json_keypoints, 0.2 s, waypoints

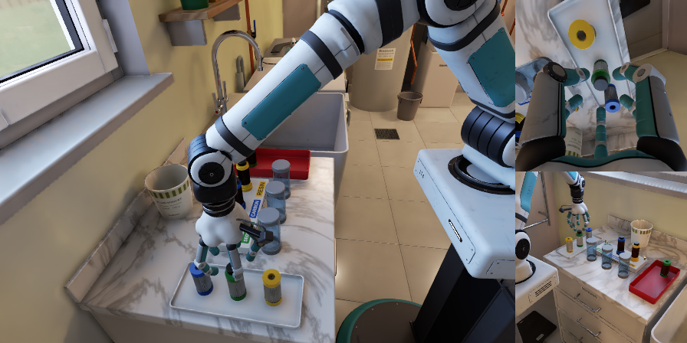R 615 172 140, 0 0 -100, 99 16 0, 66, tips 0 -41 146, 39 -13 147, 24 33 146, -24 33 146, -39 -13 146. Base. Camera 479 557 650, 12 -80 -59, -99 -9 -8
{"arm": {"points": [614.6, 171.9, 260.0, 572.1, 165.7, 140.0, 657.1, 179.2, 140.0], "thumb": [0.0, -40.9, 146.1], "index": [39.2, -12.6, 146.6], "middle": [24.4, 33.0, 146.2], "ring": [-24.3, 33.2, 146.1], "little": [-39.1, -12.9, 146.2]}, "base": [0.0, 0.0, 0.000]}

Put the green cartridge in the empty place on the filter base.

{"arm": {"points": [614.8, 171.9, 248.9, 575.7, 166.3, 128.9, 653.9, 178.7, 128.9], "thumb": [0.0, -36.9, 146.1], "index": [34.2, -11.6, 146.6], "middle": [21.4, 30.1, 146.1], "ring": [-21.3, 30.2, 146.1], "little": [-35.1, -10.9, 146.2]}}
